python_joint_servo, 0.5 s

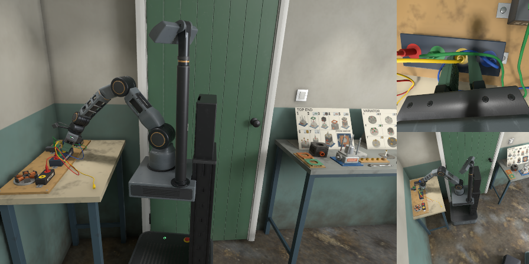R joints 11 34 98 38 28 -66, 614 -54 70, 45 20 -87, 42 -91 0, 19. Torso joints 483. Base. Camera -180 1186 631, 4 -95 -32, -100 -6 5
arm.servo_j([0.194, 0.600, 1.714, 0.657, 0.488, -1.158])
arm.gripper.move(0.019)
torso.move(0.483)
base.move(0.000, 0.000, 0.000)

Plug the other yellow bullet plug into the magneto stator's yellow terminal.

arm.servo_j([0.184, 0.456, 1.777, 0.529, 0.574, -0.967])
